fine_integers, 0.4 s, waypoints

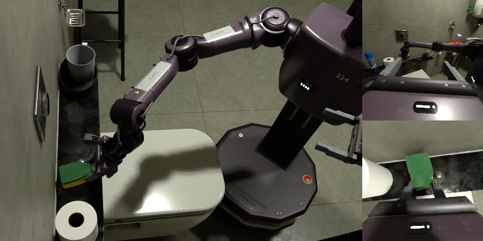R 697 -424 65, 37 -39 -84, -73 -68 0, 46. L 346 66 392, 23 -97 -7, -97 -23 -3, 110. Camera 1066 1 1150, -53 -24 -81, -59 80 14
69737,-42377,6504,25865,-11220,7573,4607,34619,6622,39226,14252,-11599,13532,11000

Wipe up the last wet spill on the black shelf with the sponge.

64901,-47543,6637,25453,-12072,7186,4459,34616,6618,39222,14241,-11600,13542,11000
